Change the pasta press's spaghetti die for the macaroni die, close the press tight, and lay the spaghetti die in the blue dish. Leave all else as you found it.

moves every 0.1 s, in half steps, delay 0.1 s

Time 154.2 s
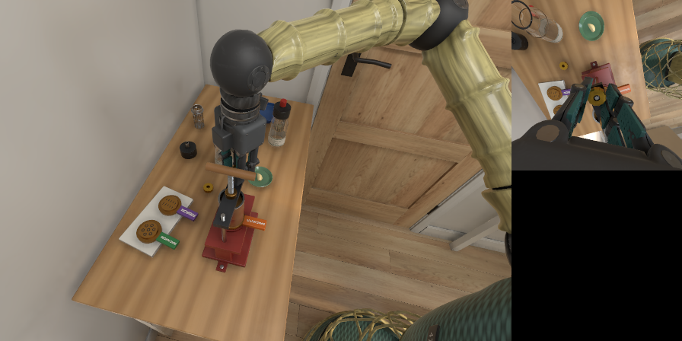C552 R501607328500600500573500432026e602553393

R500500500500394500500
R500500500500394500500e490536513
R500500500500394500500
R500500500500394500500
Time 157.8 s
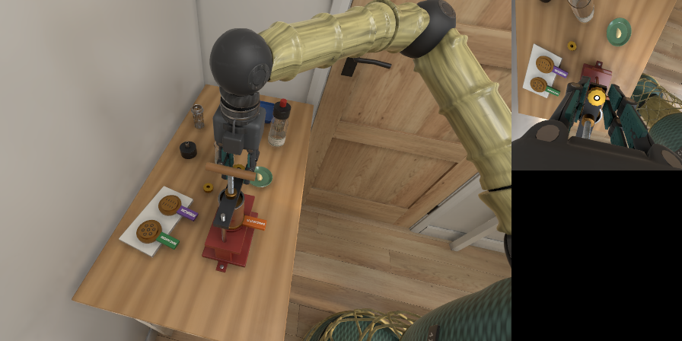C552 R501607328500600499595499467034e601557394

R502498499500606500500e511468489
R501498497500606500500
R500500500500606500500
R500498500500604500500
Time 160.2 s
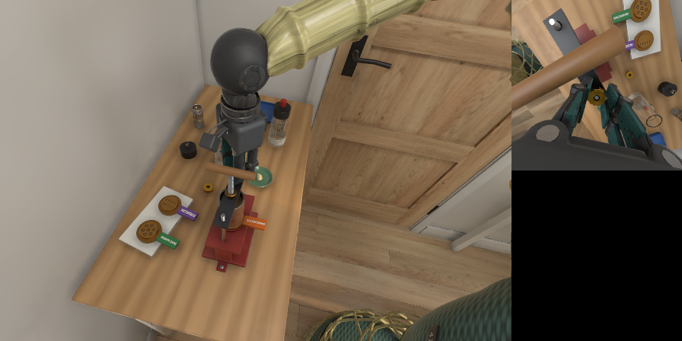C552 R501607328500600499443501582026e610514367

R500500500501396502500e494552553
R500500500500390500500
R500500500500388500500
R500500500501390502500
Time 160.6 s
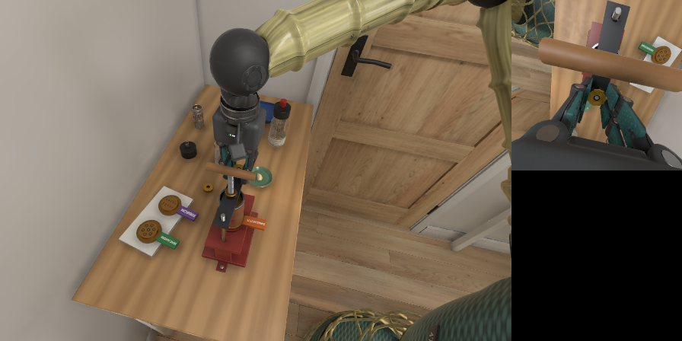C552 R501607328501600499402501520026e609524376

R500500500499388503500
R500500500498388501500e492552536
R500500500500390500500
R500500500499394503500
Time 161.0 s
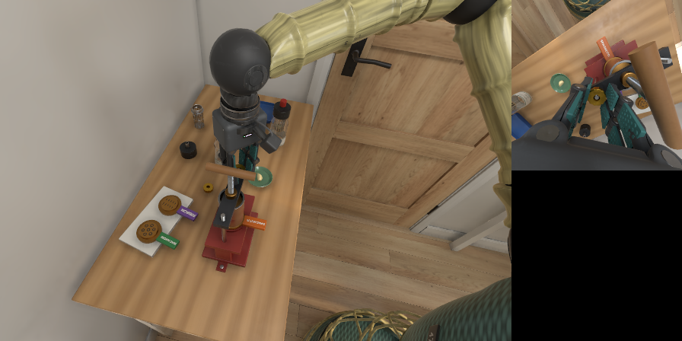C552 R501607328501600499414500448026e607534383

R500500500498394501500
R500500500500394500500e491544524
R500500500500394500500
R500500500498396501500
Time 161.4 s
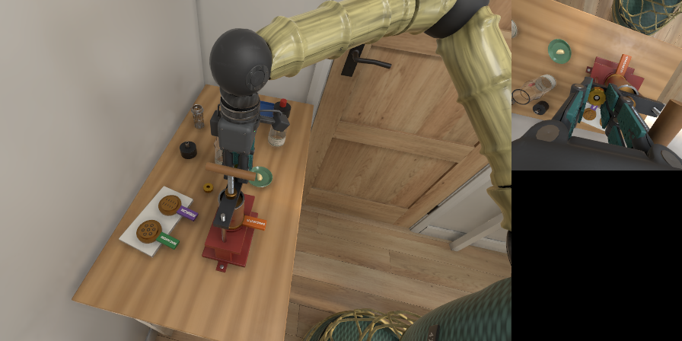C552 R501607328501600500478500402026e605543389

R500500500498396501500
R500500500500394500500
R500500500500394500500e490540517
R500500500498394501500
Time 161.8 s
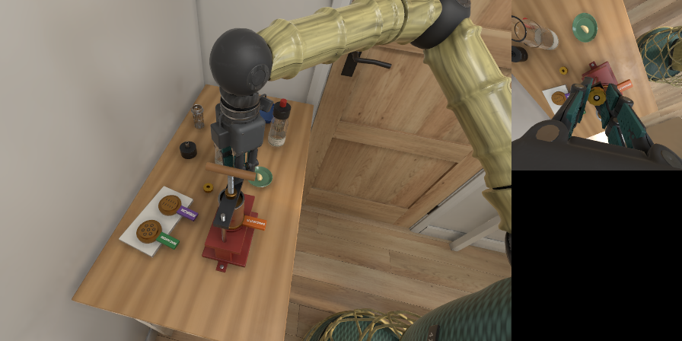C552 R501607328501600500563499422026e603550392

R500500500498394501500
R500500500500394500500
R500500500500394500500
R500500500500394500500e491536510
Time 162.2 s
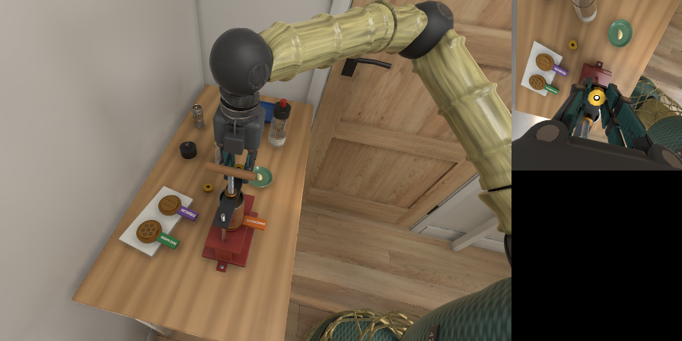C552 R501607328501600499600499491026e601558395

R500500500500394500500
R500500500500396500500
R500500500499394503500
R500500500498394501500e491532508
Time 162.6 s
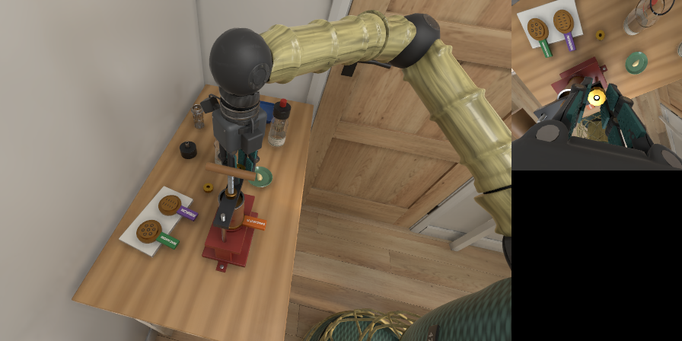C552 R501607328501600499576500565026e598565396

R500500500500394500500
R499500498500392500500
R499500498498394501500
R500500500498414501500e493528505
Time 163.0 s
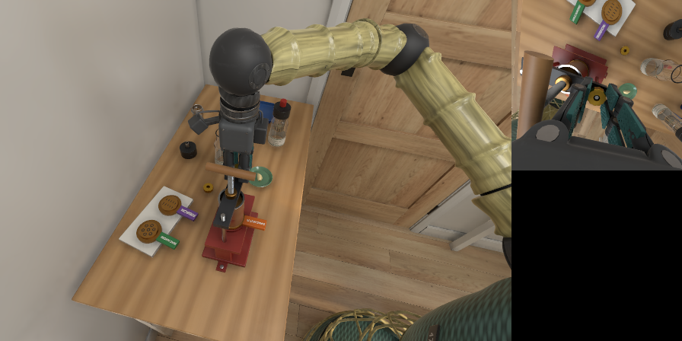C552 R501607328501600499505501600026e596571398

R500500500500440500500
R500500500500454500500
R500500500498458501500
R499500498500460500500e493524503
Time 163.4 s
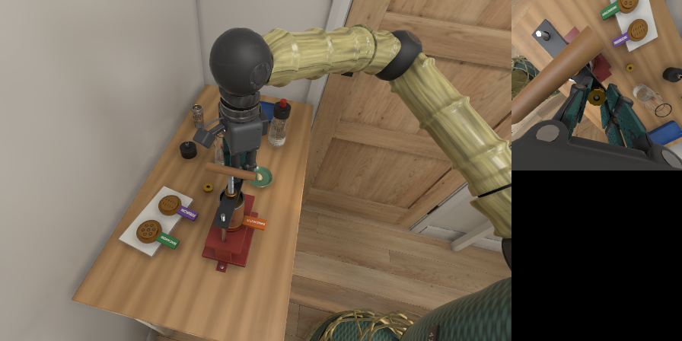C552 R501607328501600499464501593026e595575398

R499500498500466500500e485546504
hold
R500500500500496500500
hold
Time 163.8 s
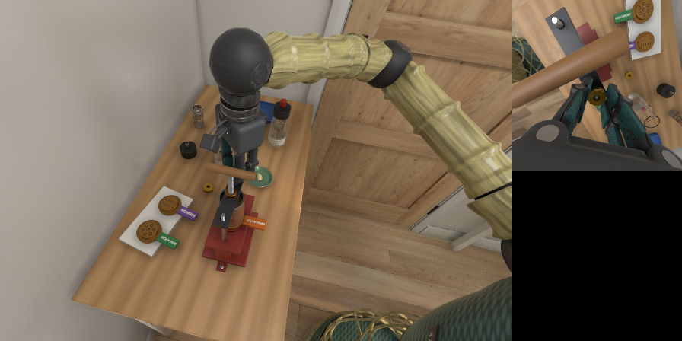C552 R501607328501600499444501583026e593581399

hold
R500500500500500500510
R500500500500500500508
hold
hold
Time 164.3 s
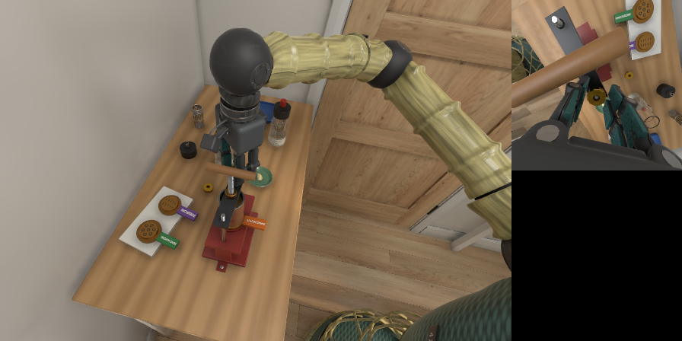C552 R501607328501600499443501582035e593581399

R499498498500520500500
R499500498500560500500e504490500
R502500499500592500500
R502500499500602500500
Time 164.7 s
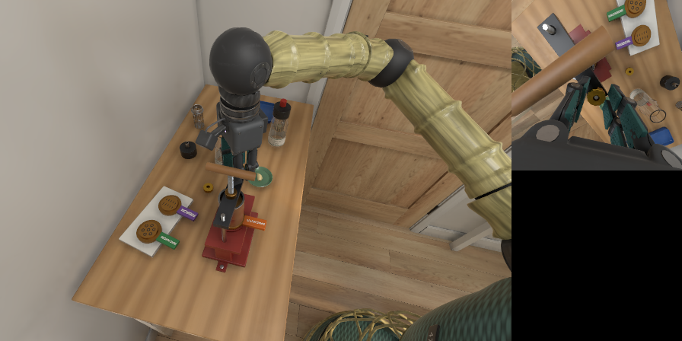C552 R500607328500600499462501592034e593580399

R500498500500604500500e508480499
R500498500500604500500
R500498500500602500500
R500498500500602500500e509474496
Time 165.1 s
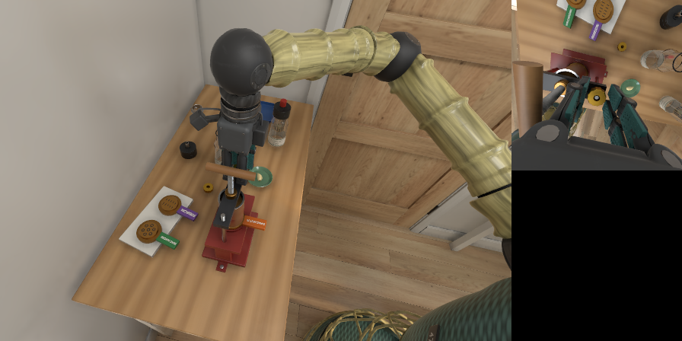C552 R501607328500600499538501593034e595575398

R499500498500602500500
R500500500500602500500e507480497
R500498500500604500500
R500498500500604500500
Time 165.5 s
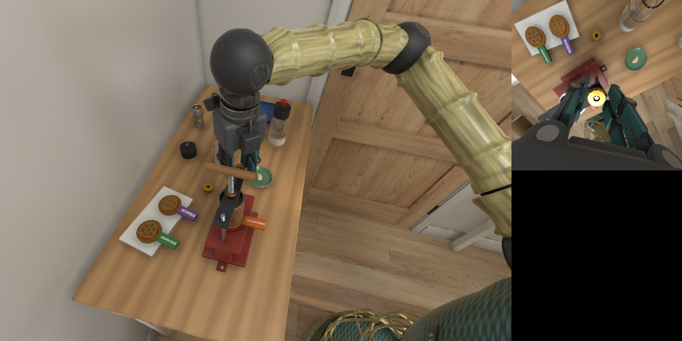C552 R501607328500600500592500540034e597569398

R499500498500604500500
R501500497498602501500e508476494
R502498499498602501500
R501500502500604500500
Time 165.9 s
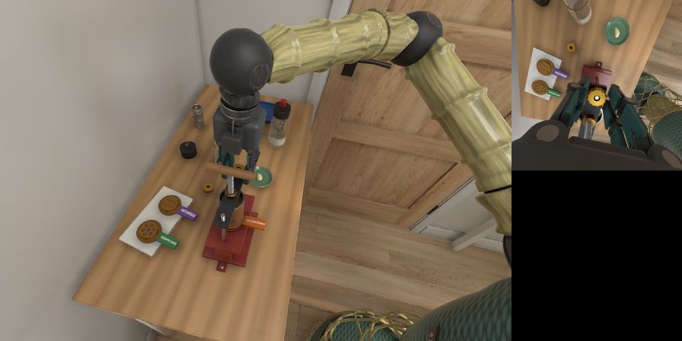C552 R501607328500600499593500463034e599563396

R500498500500602500500e507472491
R499498498500602500500
R500500500499602498500
R500500500500604500500e509470490
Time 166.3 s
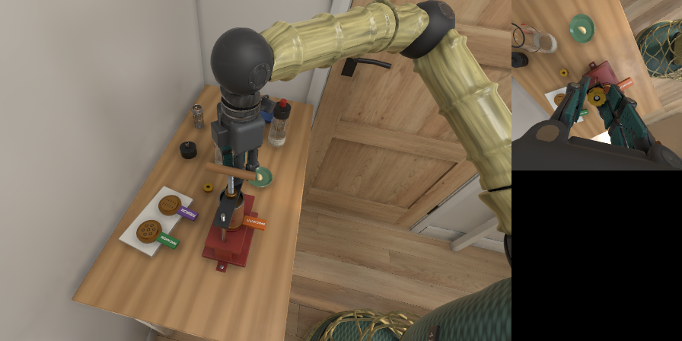C552 R501607328500600499540499408034e601557394

R499498498500604500500
R499498498500604500500
R500498500500606500500e509466485
R501498497500582500500
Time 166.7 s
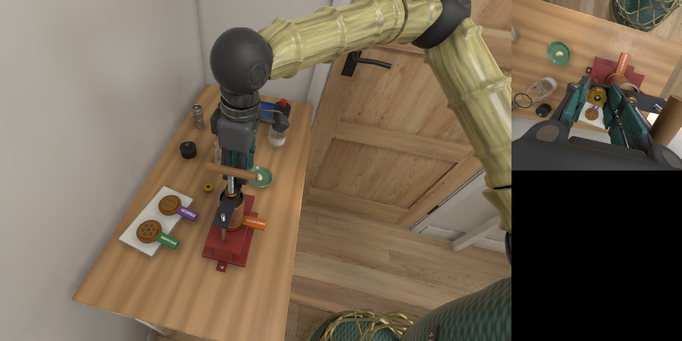C552 R501607329500600499464499407034e603549392

R501500497500538500500
R499500498500510500466
hold
hold
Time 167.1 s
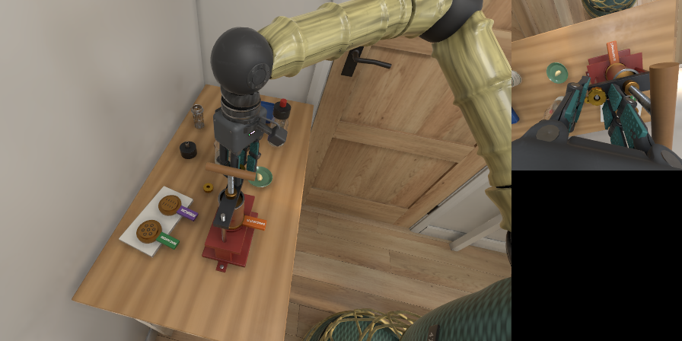C552 R501607328500600499432499427034e604546390

hold
R500500500500476500500
R500500500500432500500
R500500500500402500500
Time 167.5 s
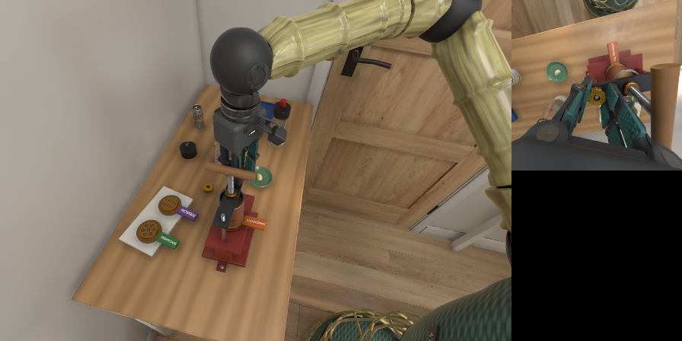C552 R501607328500600499433500425026e604546390

R500500500500396500500e490540517
R500500500501396502500
R500500500501398502500
R500500500500398500500
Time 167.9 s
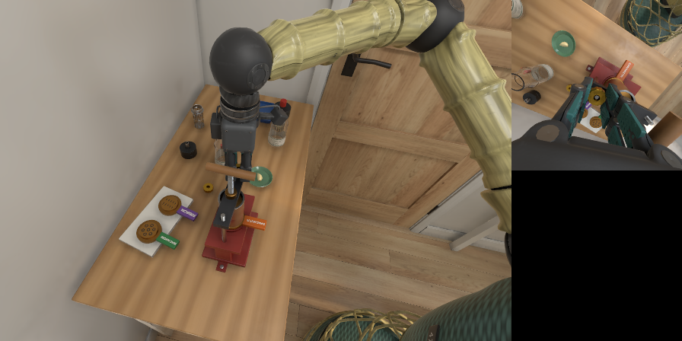C552 R501607328500600499508499400026e602554393

R500500500500398500500e489536511
R500500500500396500500
R500500500500396500500
R500500500500398500500
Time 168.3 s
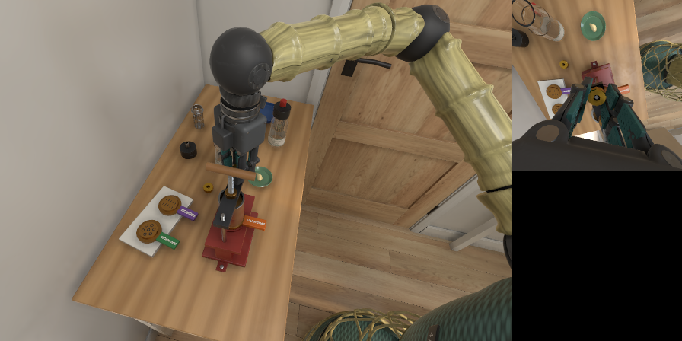C552 R501607328500600499569499427026e600561395

R500500500500396500500e491532508
R500500500498398501500
R500500500500396500500
R500500500500396500500e492528506
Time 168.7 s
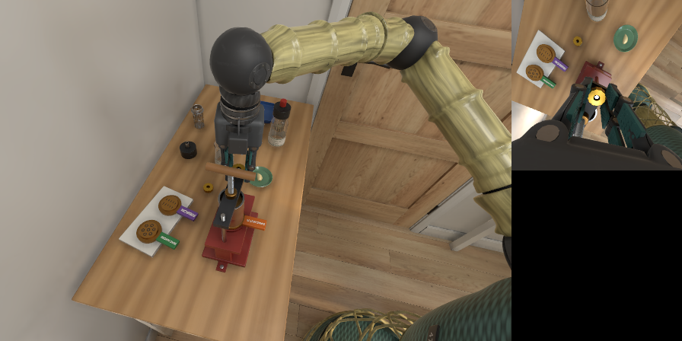C552 R501607328500600499600500497026e598567397

R500500500500398500500
R500500500500396500500
R500500500500396500500e491528504
R500500500500398500500
